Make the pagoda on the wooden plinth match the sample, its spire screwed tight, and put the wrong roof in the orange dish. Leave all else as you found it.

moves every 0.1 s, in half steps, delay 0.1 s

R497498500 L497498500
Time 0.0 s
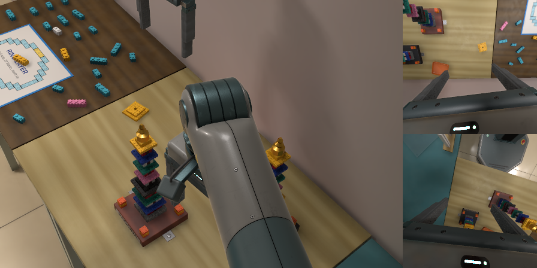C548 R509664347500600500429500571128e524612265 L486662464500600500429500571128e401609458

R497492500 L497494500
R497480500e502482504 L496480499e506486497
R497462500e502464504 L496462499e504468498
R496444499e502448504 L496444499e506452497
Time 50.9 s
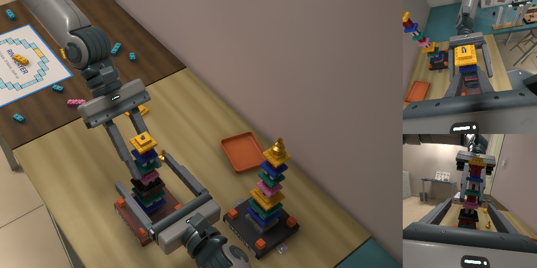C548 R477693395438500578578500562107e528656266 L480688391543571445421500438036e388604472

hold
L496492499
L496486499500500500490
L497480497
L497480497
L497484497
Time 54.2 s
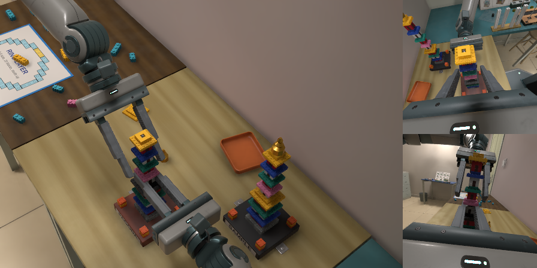C548 R477693396438500578578500562022e528656267 L479685392543571444421500439061e385604473

L463484542501500499514
R496494499 L461488545
R496490499 L463492542
R496484499 L472496534
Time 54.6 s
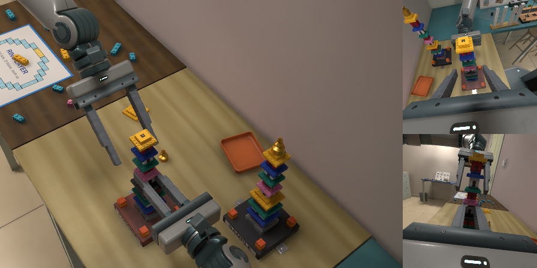C548 R477693396438500578578500562022e528656267 L474683400543571444421501439075e377605477

R496478499 L480498522
R496470499 L488498510
R496462499e506476500 L493498505500500500503
R496454499
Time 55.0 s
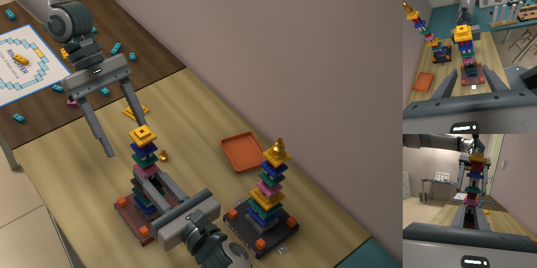C548 R477689396438500579579500562022e528654266 L471683403543571444421501439076e371607479

R496446499
R496440499
R496436499
R496432499
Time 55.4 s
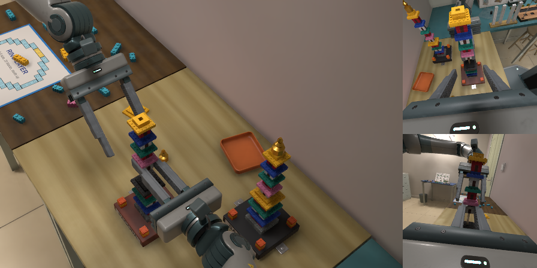C548 R477680396438500578578500562022e529649264 L471683404543571444421500439078e370608480

R496430499
R496430499
R496430499e504462496
R496432499e504460498
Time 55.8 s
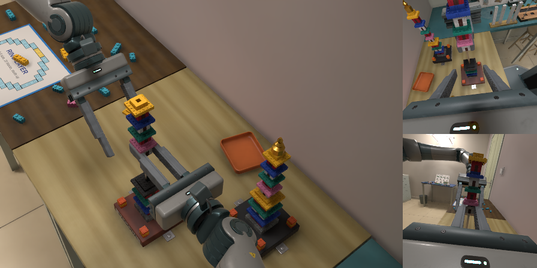C548 R477668396438501579579500562022e529644262 L471683404543571444421500439078e370608480

R496434499
R494436497
R496442499
R498450496
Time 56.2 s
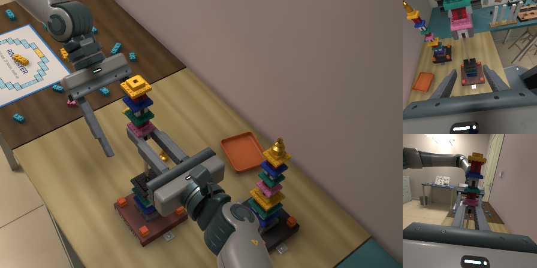C548 R476657395438500578578500562022e530637261 L471683404543571444421500439078e370608480

R504458493
R509468484
R516474477 L499500499
R524482465 L500502494
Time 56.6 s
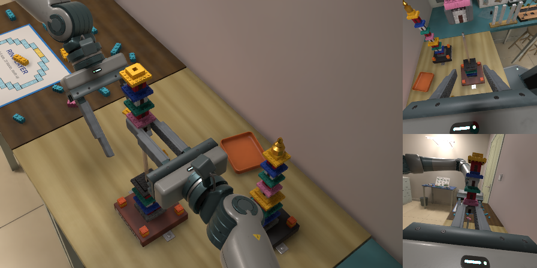C548 R478651394438500578578500562022e529633259 L471683404543571444421500439078e370608480

R532488456 L503506491
R539492446 L508514486
R546496436 L513524480e534502490
R554498427 L517532472
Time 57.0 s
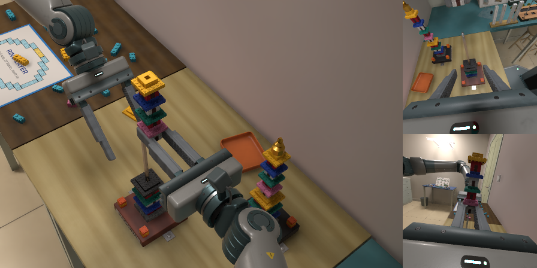C548 R484649386438500578578500562022e526631251 L472684402543571444421500439078e372608479

R561498420e469492436 L521538468
R562498416e465492438 L523538467
R562498416 L521536468
R558498420 L517530472
